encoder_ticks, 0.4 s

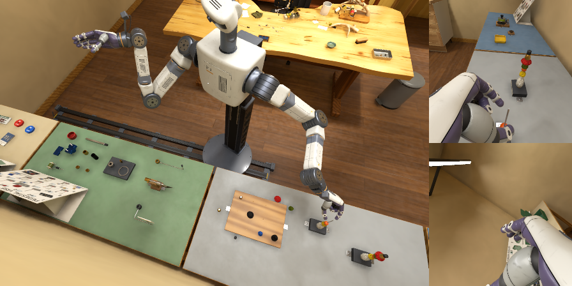R joints 49 15 26 143 -7 -96 81, 451 -447 623, 99 3 11, 2 -100 2, 96, tips 15 -12 123, 21 106 124, 4 106 125, -13 107 122, -28 104 102. L joints -37 45 46 105 5 -77 127, 284 759 177, 52 42 -75, 61 -79 -3, 20, tips 15 -23 124, 15 -71 126, 6 -44 74, -10 -40 66, -21 -39 59. Torso joints 806. Base. Camera 736 475 1186, -38 -32 -87, -61 79 -2
2608,2214,2347,3672,1974,959,2964,96,15,-12,123,21,106,124,4,106,125,-13,107,122,-28,104,102,1622,2555,2566,3246,2104,1168,3488,20,15,-23,124,15,-71,126,6,-44,74,-10,-40,66,-21,-39,59,806,0,0,2048

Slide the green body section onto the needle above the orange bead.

2608,2214,2348,3672,1974,959,2964,96,15,-12,123,21,106,124,4,106,125,-13,107,122,-28,104,102,1495,2514,2639,3280,2203,1368,3333,20,15,-22,124,15,-71,126,6,-44,73,-10,-41,65,-21,-39,59,806,0,0,2048
